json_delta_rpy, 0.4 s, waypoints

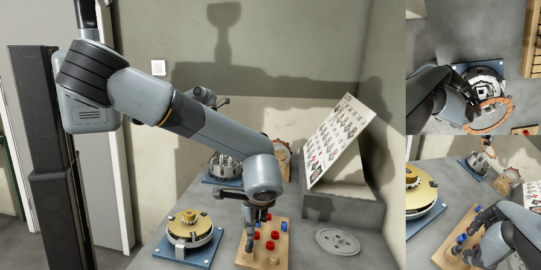R 438 -432 94, 0 0 -100, 40 92 0, 13, tips 17 26 124, 25 67 125, 6 43 75, -13 40 67. L 526 103 159, 6 -95 -32, 2 -32 95, 0, tips 17 -41 123, 24 -55 124, 6 -54 124, -14 -43 56. Base. Camera 194 -963 524, 22 93 -30, 97 -23 -1

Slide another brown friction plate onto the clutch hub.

{"right": {"position": {"x": 0.1, "y": 0.3, "z": 0.0}, "rotation": {"roll": -0.1, "pitch": 0.0, "yaw": 0.0}, "thumb": {"thumb_x": 0.2, "thumb_y": 0.1, "thumb_z": -0.2}, "index": {"index_x": 0.5, "index_y": 0.1, "index_z": 0.1}, "middle": {"middle_x": 0.0, "middle_y": 0.0, "middle_z": 0.1}, "ring": {"ring_x": 0.0, "ring_y": 0.0, "ring_z": 0.3}}, "left": {"position": {"x": 0.0, "y": -1.6, "z": -10.6}, "rotation": {"roll": 2.5, "pitch": -1.7, "yaw": -0.8}, "thumb": {"thumb_x": 5.4, "thumb_y": -28.3, "thumb_z": -14.8}, "index": {"index_x": -1.0, "index_y": 17.8, "index_z": -8.1}, "middle": {"middle_x": 0.0, "middle_y": 13.1, "middle_z": -7.7}, "ring": {"ring_x": 0.1, "ring_y": -0.1, "ring_z": 0.0}}}
